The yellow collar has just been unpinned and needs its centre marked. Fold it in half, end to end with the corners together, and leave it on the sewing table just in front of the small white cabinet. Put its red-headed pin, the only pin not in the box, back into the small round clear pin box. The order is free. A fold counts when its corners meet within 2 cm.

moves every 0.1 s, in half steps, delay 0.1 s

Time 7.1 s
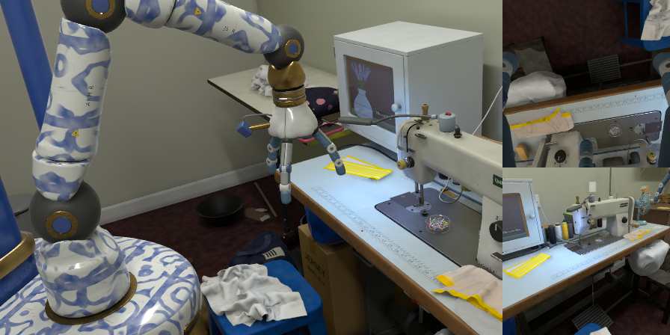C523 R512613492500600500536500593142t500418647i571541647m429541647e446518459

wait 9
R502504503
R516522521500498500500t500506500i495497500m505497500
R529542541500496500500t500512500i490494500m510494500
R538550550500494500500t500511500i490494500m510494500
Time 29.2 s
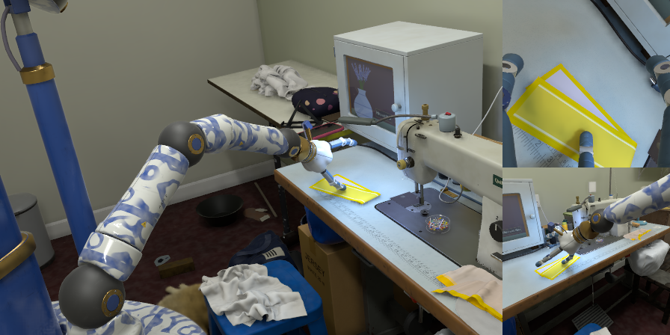C523 R541660607551557564578500437129t500423649i564537649m443533651e457596511

Rt500503500i496498500m515492501
R500498500t500505501i496498500m515492500
Rt500506501i496497500m515492499
Rt500506501i496497500m514492499
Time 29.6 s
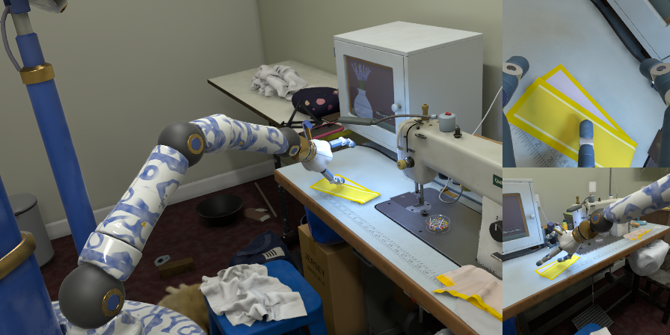C523 R540659607551557564578500437108t500428649i559535649m461523652e456596511

Rt500505500i496497500m514492498
Rt500505500i496497500m513492498
Rt500501497i497498499m501499498
Rt500507499i496498499m511493497
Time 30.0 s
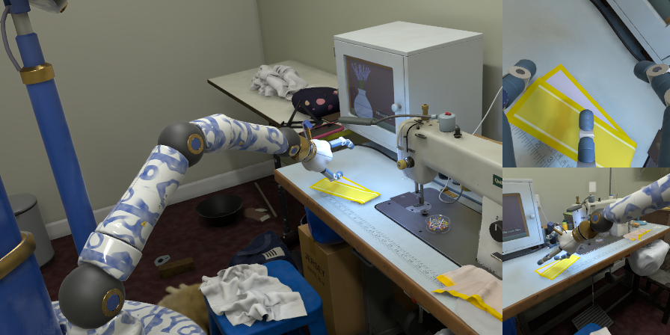C523 R540659607551557564578500437088t500435649i554531649m477514650e456596511

Rt500510499i496498499m510494498
Rt500513500i495498499m509495499
Rt500511498i496498499m508496498
hold
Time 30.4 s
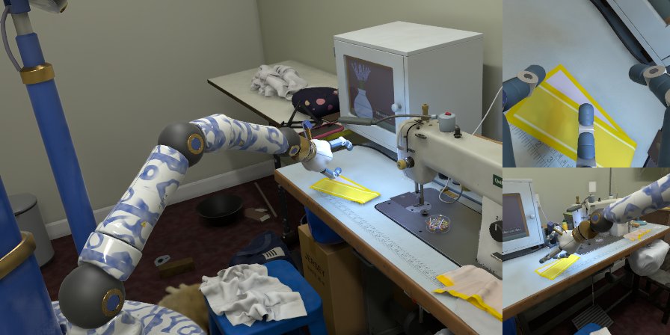C523 R540659607551557564578500437069t500446648i549528647m485509648e456596511

Rm504498499
Rt500501500
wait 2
R493512493488502508500
R486522486477506515500
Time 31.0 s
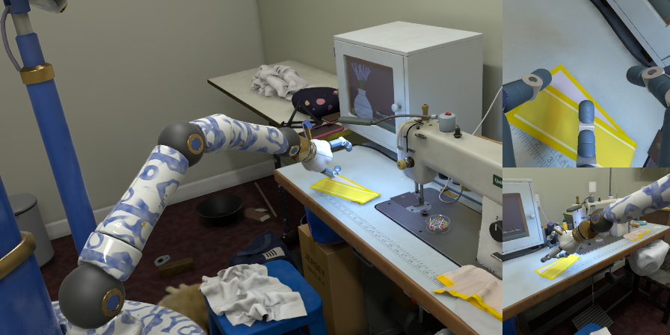C523 R540659607551557564578500437061t500451647i547528647m490506647e456596511

R485522484473510518500
R486524483473510518500
R485526481473510518500
R486524483475508517500
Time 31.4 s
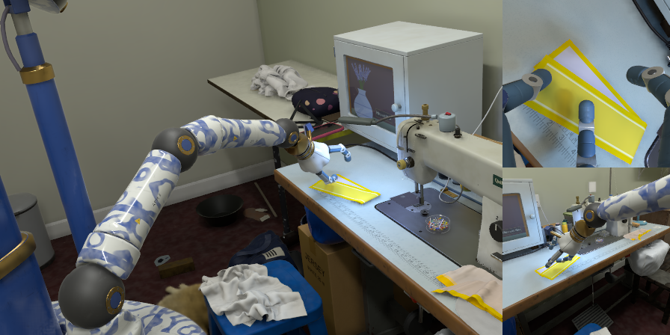C523 R538665603546574549574497433061t500451647i547528647m490506647e451602518

R492514488484504508500
R499504496494502502500
hold
hold
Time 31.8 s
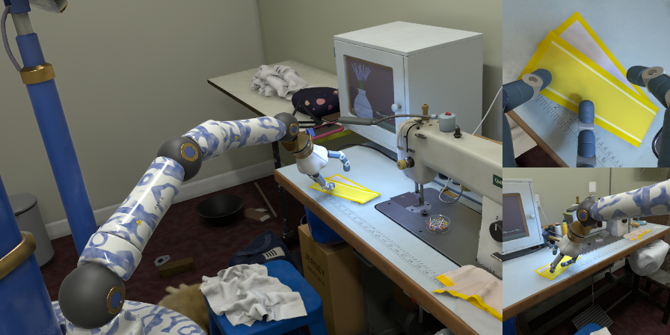C523 R536669600543583537572494431061t500451647i547528647m490506647e452608520

R500500500
R500504500
R502508499501502502500
R503508498
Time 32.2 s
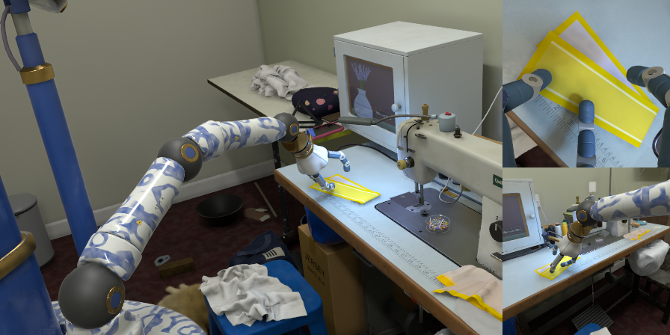C523 R536669600542583537572494431061t500451647i547528647m490506647e452608520

R502508499
R500510500
R500510500
R500510500
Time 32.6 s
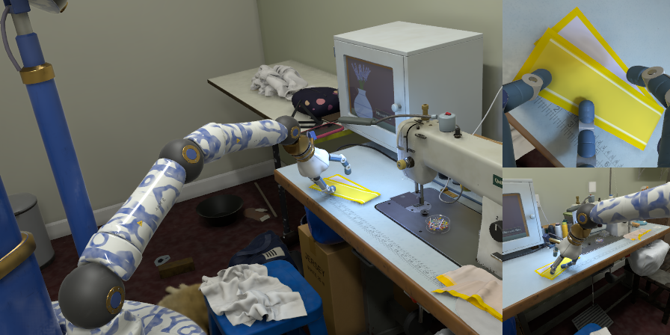C523 R536672600542583537571495430061t500451647i547528647m490506647e452609520

R500510500
R500510500
R500498500
hold
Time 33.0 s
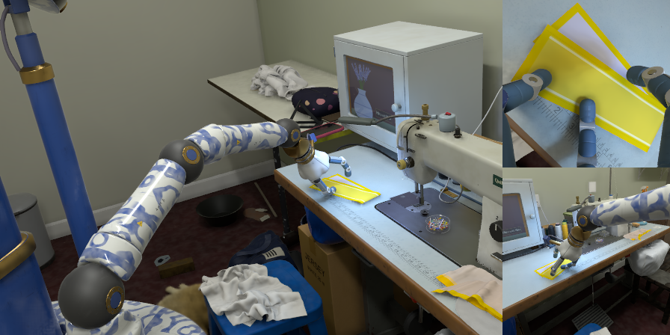C523 R536673600542583537571495430059t500451647i547528647m493506646e452609521

hold
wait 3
Rt500516500
Rt500507504
Rt500508504
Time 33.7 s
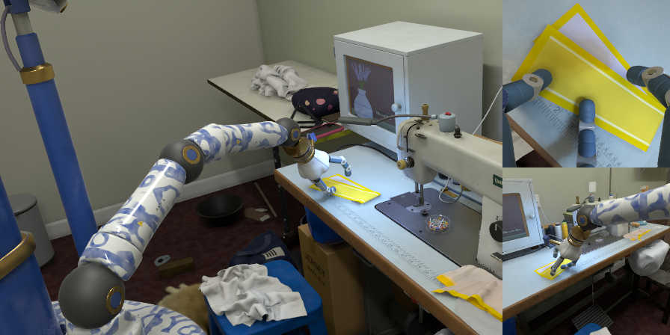C523 R536673600542583537571495430058t500454647i547528647m492506646e453609521

Rt500509503
Rt500511502
R502502499t500513500
Rt500515498
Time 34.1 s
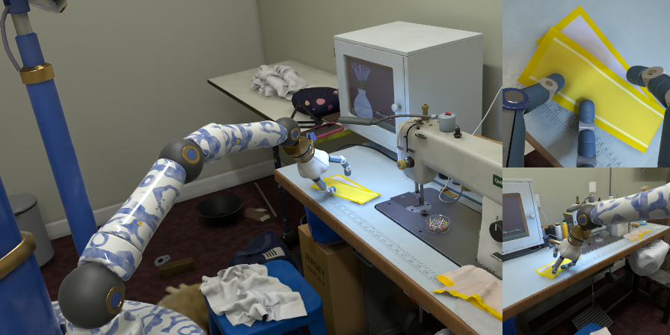C523 R536672600542583537571495430050t500467651i547528647m491506647e452609521

Rt500518496
Rt500519494
Rt500518494
Rt500511496
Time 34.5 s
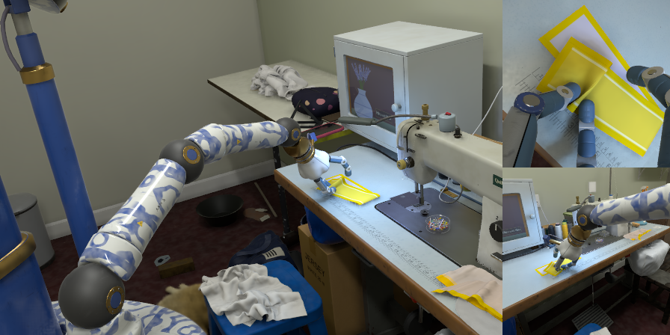C523 R536672600542583537571495430036t500487648i547528647m491506646e453609521

Rt500505498
Rt500502499
hold
R500498500500502500500
R500492500502504499500
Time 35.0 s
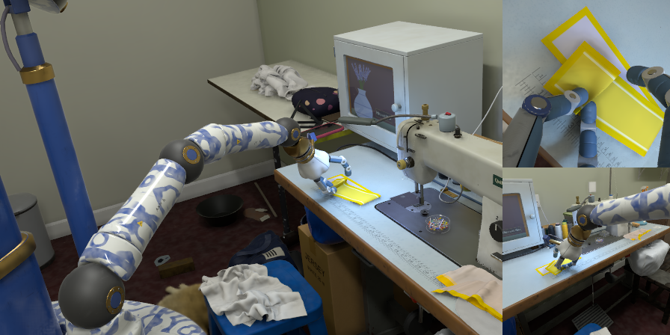C523 R536672600542583537571495430033t500494646i547528647m491508647e453609521

R501482502503510498500
R501470502505516497500
R506468506507520496500
R518472512508524494500
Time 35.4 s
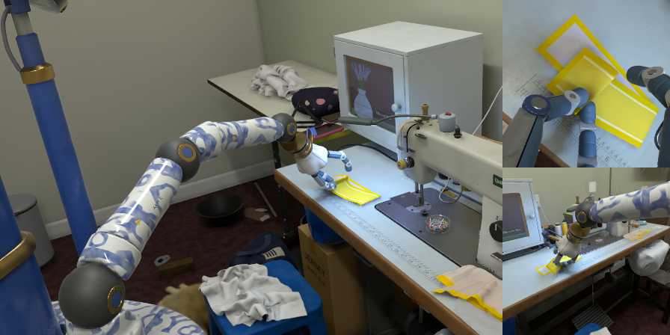C523 R537668601547581535564496423033t500494646i547528647m490508647e451608521

R525488517510526493500
R524508518508522494500
R519524514505514497500
R509534506
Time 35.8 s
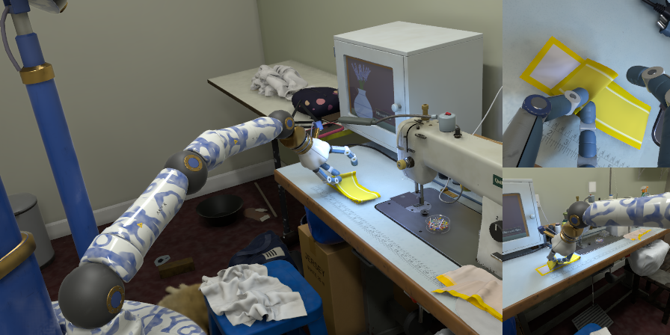C523 R542667604556577531550499413033t500494646i547528647m490508647e453617523

R501532502
R500526500502500499500
R502518499
R500512500
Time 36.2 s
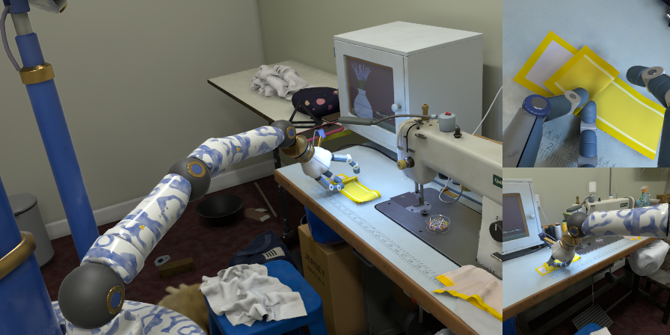C523 R543672604557576531548499412032t500494646i547528647m492508646e454621524

hold
hold
Rt500492499m493499501
Rt500493499
Rt500489502
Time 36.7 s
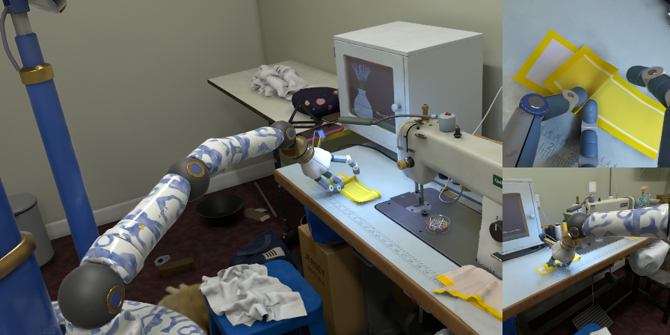C523 R543673604557576531548499412034t500490645i547528647m494508644e453621524

Rt500485503
Rt500484503
Rt500485502
Rt500484501
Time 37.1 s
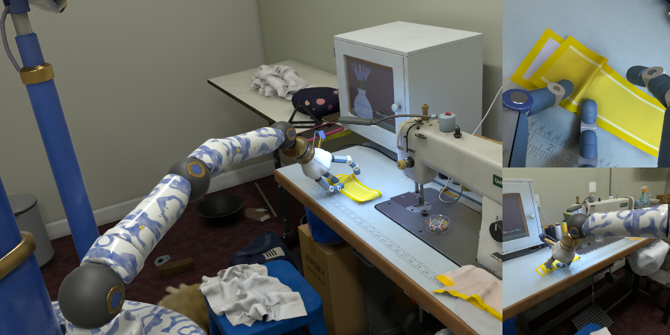C523 R543673604557576531548499412044t500474648i547528647m494507644e454621524

Rt500484501
Rt500484500
Rt500484499
Rt500484499
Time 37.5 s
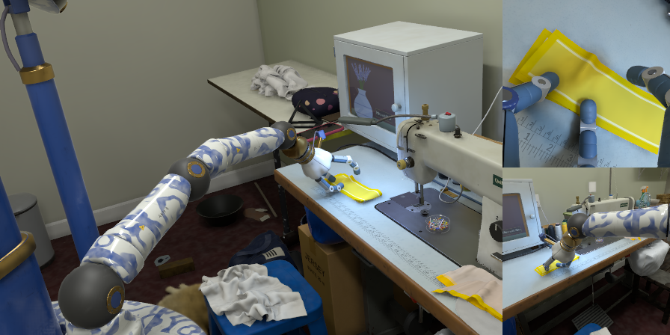C523 R543673604557576531548499412055t500457648i547528647m494506644e454621524

Rt500487499
hold
hold
R501478502
